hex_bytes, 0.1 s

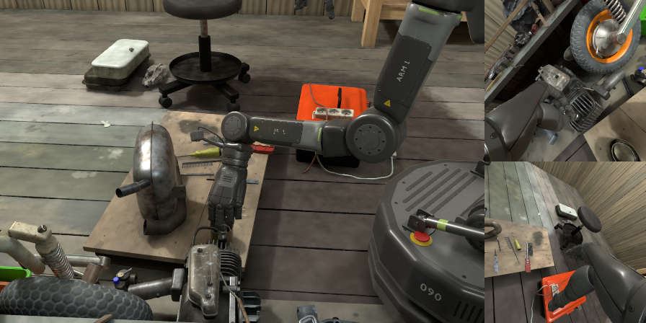R 198 363 1231, 0 100 0, -65 0 76, 96, tips 15 -12 123, 21 106 124, 4 106 125, -13 107 122, -28 104 102. L -46 711 763, 0 100 0, 29 0 96, 2, tips 18 -37 124, 23 -53 124, 6 -55 125, -10 -40 64, -21 -39 58. Camera 965, 0 58 82, 100 0 0

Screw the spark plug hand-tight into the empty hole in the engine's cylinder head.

8008008008008008000008008008008008008008008008008008008008008008007FD8078028047F8A99FFF8008008008008008008008008008007FF7EA8078027E9
